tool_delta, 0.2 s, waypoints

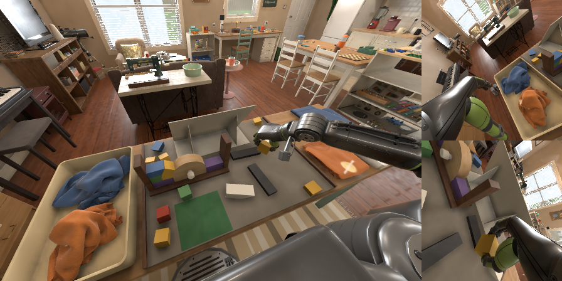R 230 437 406, 22 94 26, -76 0 65, 40, tips 16 17 124, 23 72 126, 7 72 126, -10 41 57, -21 41 52. L -483 188 36, 0 100 0, 34 0 -94, 96, tips 15 12 123, 23 -106 124, 6 -106 125, -10 -40 66, -21 -39 60. Base. Head -20 45. Camera 1384, 0 71 71, 100 0 0

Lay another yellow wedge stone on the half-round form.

R556548416500499500486t501518496i499492498m499491498r500500500l500501499 L500499500t500500500i499500500m500500500r500500500l500500500 B500500500 E503500
